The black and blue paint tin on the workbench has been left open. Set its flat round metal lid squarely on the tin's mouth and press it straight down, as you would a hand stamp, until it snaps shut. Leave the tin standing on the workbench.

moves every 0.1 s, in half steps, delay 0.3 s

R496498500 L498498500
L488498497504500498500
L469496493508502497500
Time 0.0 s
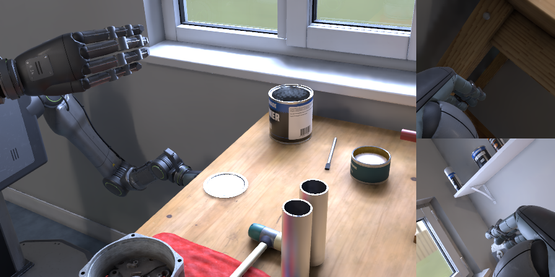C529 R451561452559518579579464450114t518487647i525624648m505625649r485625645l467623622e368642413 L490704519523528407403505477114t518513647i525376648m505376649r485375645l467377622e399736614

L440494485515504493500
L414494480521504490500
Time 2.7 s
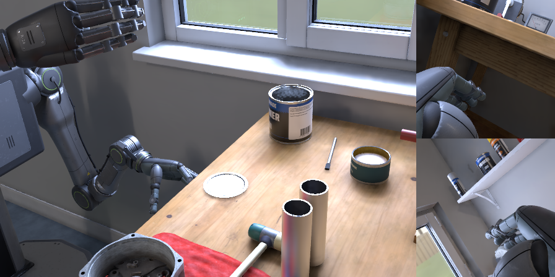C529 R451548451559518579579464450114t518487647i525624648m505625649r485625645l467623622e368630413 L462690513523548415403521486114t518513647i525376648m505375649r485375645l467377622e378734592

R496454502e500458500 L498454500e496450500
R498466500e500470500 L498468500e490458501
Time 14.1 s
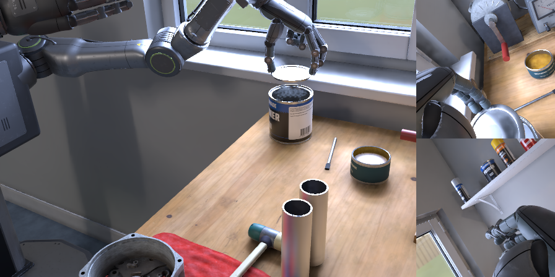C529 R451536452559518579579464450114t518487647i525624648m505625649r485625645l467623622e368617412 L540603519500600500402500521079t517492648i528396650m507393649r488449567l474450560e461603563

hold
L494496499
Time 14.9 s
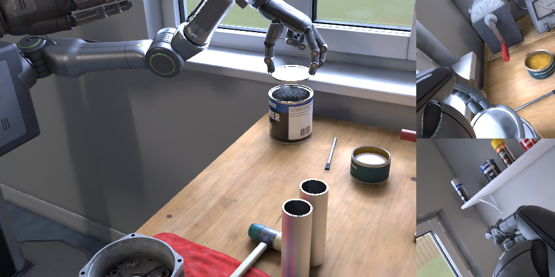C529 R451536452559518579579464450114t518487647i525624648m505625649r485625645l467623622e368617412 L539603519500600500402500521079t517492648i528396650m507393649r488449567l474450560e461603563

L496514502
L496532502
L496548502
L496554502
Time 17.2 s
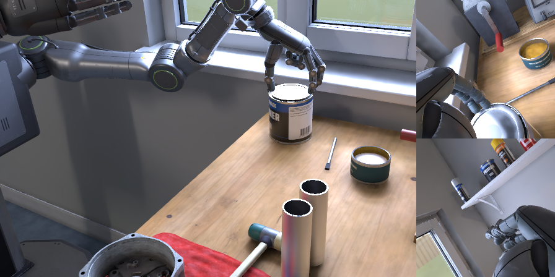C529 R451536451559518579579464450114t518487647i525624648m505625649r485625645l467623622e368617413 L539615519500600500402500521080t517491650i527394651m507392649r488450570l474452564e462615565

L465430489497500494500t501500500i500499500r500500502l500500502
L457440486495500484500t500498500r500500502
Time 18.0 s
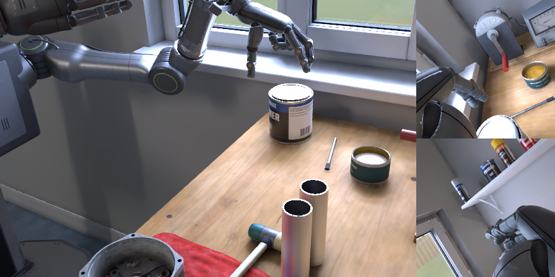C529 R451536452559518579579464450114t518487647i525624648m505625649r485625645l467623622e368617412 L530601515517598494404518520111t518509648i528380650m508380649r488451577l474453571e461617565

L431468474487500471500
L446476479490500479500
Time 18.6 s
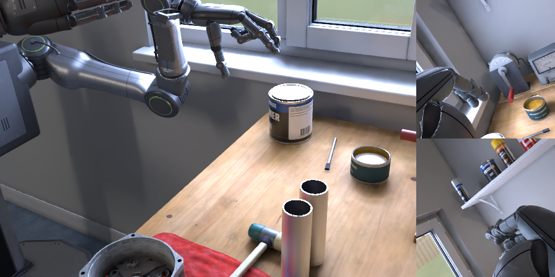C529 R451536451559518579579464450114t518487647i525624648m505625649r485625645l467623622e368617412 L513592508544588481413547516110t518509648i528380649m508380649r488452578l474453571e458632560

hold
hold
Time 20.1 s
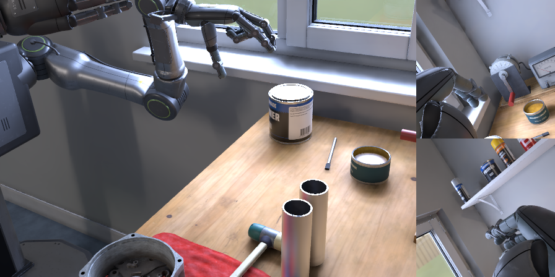C529 R451536452559518579579464450114t518487647i525624648m505625649r485625645l467623622e368617412 L511592507546587481414549516110t518509648i528380649m508380649r488452578l474453571e457633558

hold
hold
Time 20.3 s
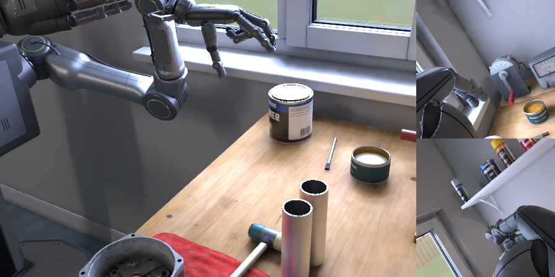C529 R451536451559518579579464450114t518487647i525624648m505625649r485625645l467623622e368617412 L511592507546587481414549516110t518509648i528380649m508380649r488452578l474453571e457633558

done
